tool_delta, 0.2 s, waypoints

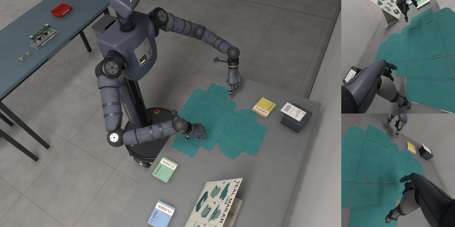R 24 1181 661, -7 100 -3, 89 8 44, 72, tips 15 -12 123, 15 106 123, 6 44 75, -10 40 67, -21 39 60. L 253 1185 989, -2 100 4, -2 -4 100, 70, tips 15 12 123, 15 -103 125, 6 -44 75, -10 -40 66, -21 -39 60. Base. Camera 1255, -8 82 57, 100 10 0

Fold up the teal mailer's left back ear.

R533534491497500483500t500500500i500500500m500500500r500500500l500500500 L500483495506501518482t500487501i500513500m500500500r500500500l500500500 B500500500
